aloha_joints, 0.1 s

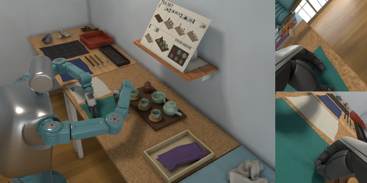R joints 106 21 -72 71 100 -72 -39, 655 -39 15, 0 -1 -100, 10 99 0, 0, tips 16 47 122, 21 58 125, 4 55 122. L joints 111 27 -84 113 97 -59 -12, 468 -23 15, 1 0 -100, 10 100 0, 40, tips 15 -18 124, 21 -72 125, 4 -73 125. Torso joints 58. Base. Camera -41 -1207 1098, 48 65 -59, 81 -58 1
[1.940, 0.478, -1.461, 1.974, 1.687, -1.033, -0.201, 0.41, 0.015, -0.018, 0.124, 0.021, -0.072, 0.125, 0.004, -0.073, 0.125, 1.850, 0.373, -1.265, 1.233, 1.752, -1.254, -0.672, 0.00, 0.016, 0.047, 0.122, 0.021, 0.058, 0.125, 0.004, 0.055, 0.122, 0.058, 0.000, 0.000, 0.000]

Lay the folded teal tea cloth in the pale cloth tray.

[1.931, 0.479, -1.467, 1.971, 1.682, -1.027, -0.207, 0.41, 0.015, -0.020, 0.124, 0.022, -0.075, 0.126, 0.004, -0.074, 0.125, 1.843, 0.368, -1.271, 1.227, 1.748, -1.252, -0.677, 0.00, 0.018, 0.066, 0.113, 0.020, 0.042, 0.119, 0.004, 0.055, 0.122, 0.057, 0.000, 0.000, 0.000]
